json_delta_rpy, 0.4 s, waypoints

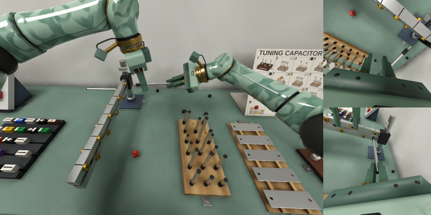R 646 121 157, -2 89 -45, 83 27 49, 9. L 538 189 204, 8 -16 -98, 84 54 -2, 28. Base. Head 17 43. Camera 214 25 428, 70 22 -68, 29 -96 0

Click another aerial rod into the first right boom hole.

{"right": {"position": {"x": 2.5, "y": 25.9, "z": -14.0}, "rotation": {"roll": 2.4, "pitch": 0.1, "yaw": -0.6}, "grip": 0.00}, "left": {"position": {"x": -0.4, "y": -0.4, "z": 0.4}, "rotation": {"roll": -0.2, "pitch": 0.0, "yaw": -0.1}}, "base": {"forward": 0.0, "left": -0.1, "turn_left": 0.0}}
